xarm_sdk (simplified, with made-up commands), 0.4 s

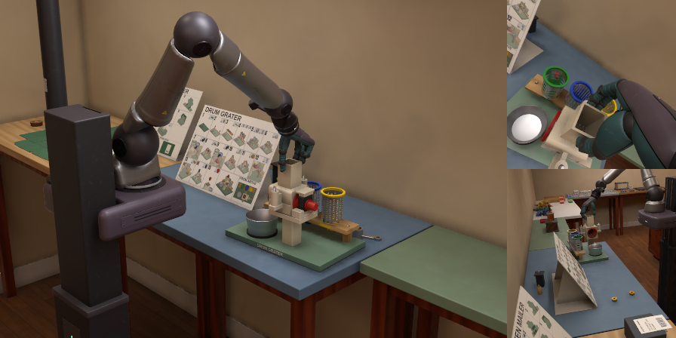R 485 -126 1140, -2 15 -99, 100 7 -1, 44, tips 15 17 125, 24 76 125, 6 76 126, -10 43 56, -22 42 51. Base. Camera -870 -1382 1759, 66 68 -32, 72 -69 0
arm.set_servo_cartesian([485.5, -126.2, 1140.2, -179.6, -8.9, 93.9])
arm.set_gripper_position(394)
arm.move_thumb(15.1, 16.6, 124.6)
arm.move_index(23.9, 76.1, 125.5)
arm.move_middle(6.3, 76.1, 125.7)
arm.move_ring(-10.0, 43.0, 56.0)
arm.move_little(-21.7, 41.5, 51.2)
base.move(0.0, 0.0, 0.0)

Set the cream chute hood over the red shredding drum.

arm.set_servo_cartesian([484.8, -126.4, 1137.8, -179.6, -8.9, 93.9])
arm.set_gripper_position(566)
arm.move_thumb(15.1, 7.2, 124.6)
arm.move_index(23.9, 86.2, 125.5)
arm.move_middle(6.3, 86.2, 125.7)
arm.move_ring(-10.0, 40.4, 60.6)
arm.move_little(-21.7, 39.9, 54.3)
base.move(0.1, 0.1, 0.0)
